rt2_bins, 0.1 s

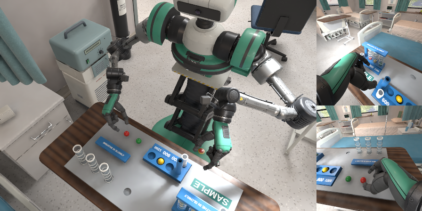R 522 -122 928, 14 65 -75, 98 -20 1, 20, tips 15 22 124, 15 71 125, 7 43 74, -10 40 66, -21 39 59. L 533 238 1036, 48 -34 -81, -59 -81 0, 36, tips 15 -11 124, 15 -82 126, 7 -43 74, -10 -40 66, -22 -39 60. Base. Camera 905 310 1742, -53 -34 -78, -54 84 0

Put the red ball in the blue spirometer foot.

0 128 129 126 128 128 128 201 128 128 128 128 128 128 128 128 128 128 128 128 128 128 128 128 128 128 128 128 128 158 128 128 128 128 128 128 128 128 128 128 128 128 128 128 128 128 128 128
